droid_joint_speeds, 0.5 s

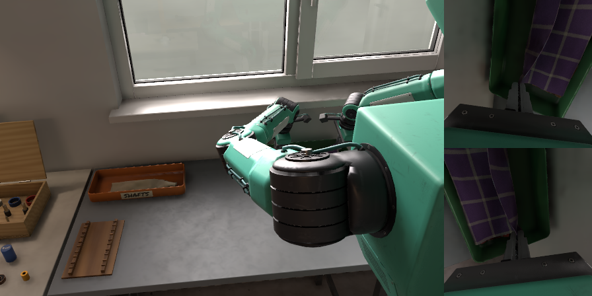R joints 89 16 -123 60 89 -45 -36, 801 -154 91, 36 1 -93, 93 -5 36, 2. L joints 68 8 -74 47 51 -67 -52, 824 78 93, 36 1 -93, -93 5 -36, 2. Torso joints 707. Base. Camera -316 417 829, 85 -10 -52, -14 -99 -4

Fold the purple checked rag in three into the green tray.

[-0.01, 0.03, 0.02, 0.08, 0.07, -0.10, -0.02, 1.00, -0.03, 0.07, -0.04, 0.15, 0.09, -0.11, 0.06, 1.00, 0.002, 0.000, 0.000, 0.000]
